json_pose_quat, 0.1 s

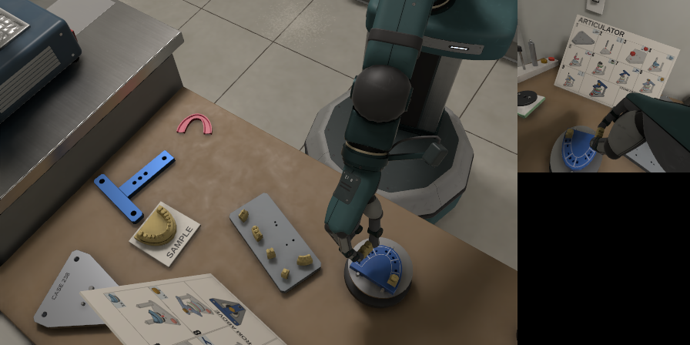R 694 53 109, 12 37 -92, 89 -45 -6, 8, tips 16 31 124, 16 62 125, 7 45 63. Camera 987 71 797, -45 -27 -85, -39 92 -9
{"arm": {"position": [0.694, 0.053, 0.109], "rotation": [0.129, -0.840, -0.506, -0.150], "gripper": 0.008, "thumb": [0.016, 0.031, 0.124], "index": [0.016, 0.062, 0.125], "middle": [0.007, 0.045, 0.063]}}

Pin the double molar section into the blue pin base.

{"arm": {"position": [0.693, 0.053, 0.098], "rotation": [0.125, -0.835, -0.517, -0.143], "gripper": 0.000, "thumb": [0.017, 0.040, 0.122], "index": [0.017, 0.053, 0.123]}}
